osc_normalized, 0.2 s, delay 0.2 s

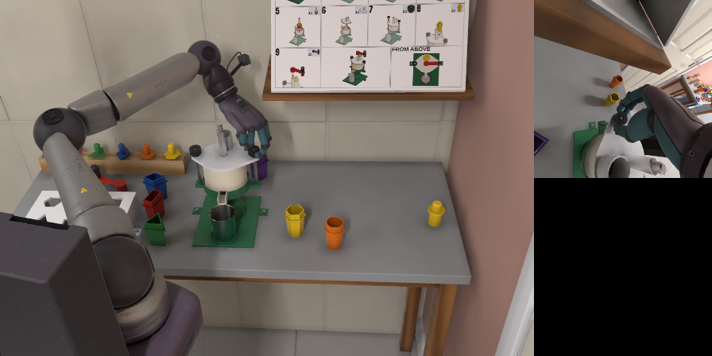R 556 -71 199, 0 -1 -100, -39 -92 1, 22, tips 14 28 125, 24 65 125, 6 66 126, -10 43 56, -22 42 51. Base. Camera -479 -457 952, 75 26 -61, 29 -96 -5

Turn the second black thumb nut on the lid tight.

[0.000, 0.002, 0.000, 0.000, 0.000, 0.614, 0.38, 0.000, 0.000, 0.000, 0.000, 0.000, 0.000, 0.000, 0.000, 0.000, 0.001, -0.004, 0.007, 0.000, 0.000, 0.000, 0.000, 0.000, 0.000]
